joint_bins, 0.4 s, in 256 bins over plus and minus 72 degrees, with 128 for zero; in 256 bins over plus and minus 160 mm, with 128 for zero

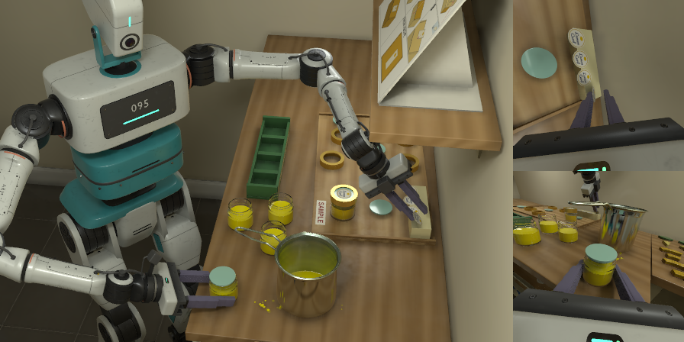R joints 54 47 -83 96 -39 18 -83, 511 -18 21, 32 88 -34, 94 -34 0, 67. L joints 91 53 -101 78 53 -71 -8, 644 490 88, 44 47 -77, 52 56 64, 26. Torso joints 371. Base. Camera 1497 -656 1290, -63 47 -61, 61 80 -1

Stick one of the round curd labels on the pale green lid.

128 128 128 128 128 128 128 107 130 128 125 128 129 129 129 0 128 128 128 128
